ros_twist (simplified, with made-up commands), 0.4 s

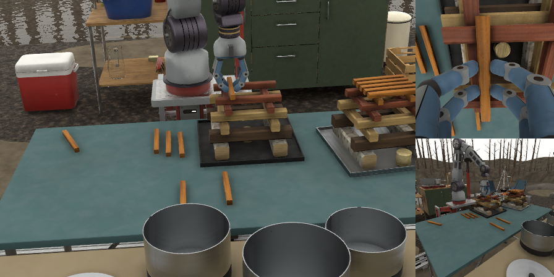R 641 127 189, 0 0 -100, 1 100 0, 12, tips 18 -14 146, 18 14 147, -18 14 147, -18 -14 147. Base. Camera 2272 8 820, -90 2 -44, 5 100 -4

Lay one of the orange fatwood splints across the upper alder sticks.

twist: {linear: {x: 0.000, y: 0.001, z: -0.001}, angular: {x: 0.00, y: 0.00, z: 0.00}}
gripper: {position: 0.023}
thumb: {thumb_x: 0.000, thumb_y: -0.015, thumb_z: 0.001}
index: {index_x: 0.000, index_y: 0.017, index_z: 0.001}
middle: {middle_x: 0.000, middle_y: 0.017, middle_z: 0.001}
ring: {ring_x: 0.000, ring_y: -0.018, ring_z: 0.001}
cmd_vel: {linear: {x: 0.000, y: 0.000}, angular: {z: 0.000}}
